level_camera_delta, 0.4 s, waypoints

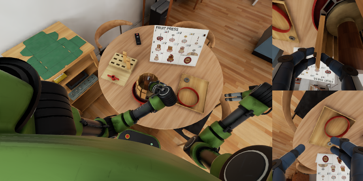R 552 619 251, -3 95 32, -100 0 -9, 55, tips 0 -36 145, 12 36 147, -12 35 147. L 147 681 364, 30 76 58, -92 8 38, 5, tips 0 11 144, 12 -13 146, -12 -9 145. Base. Camera 1619, 0 90 43, 100 0 0

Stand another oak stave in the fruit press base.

R500500500500500500501t500499500i500500500m500500500 L500512501500500500495t500482491i500523488m500513494 B500500500
